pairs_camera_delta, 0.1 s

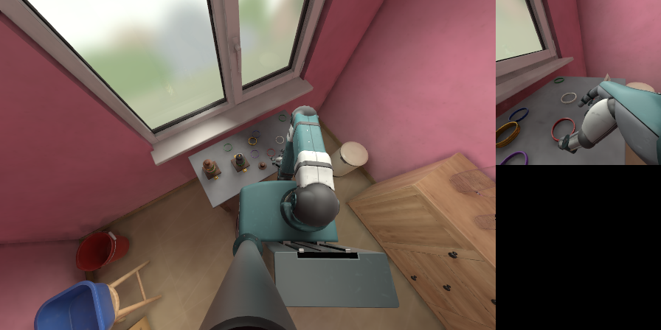R 183 -70 1067, -47 -35 81, 80 -56 22, 48, tips 15 4 125, 15 90 125, 6 44 74. Camera 1023, 0 -36 -93

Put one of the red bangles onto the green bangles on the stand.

position x=+4 y=-1 z=+0 rotation rx=+0.0 ry=+0.2 rz=+0.5 grip=-1 thumb thumb_x=+0 thumb_y=+0 thumb_z=+0 index index_x=+0 index_y=+0 index_z=+0 middle middle_x=+0 middle_y=+0 middle_z=+0
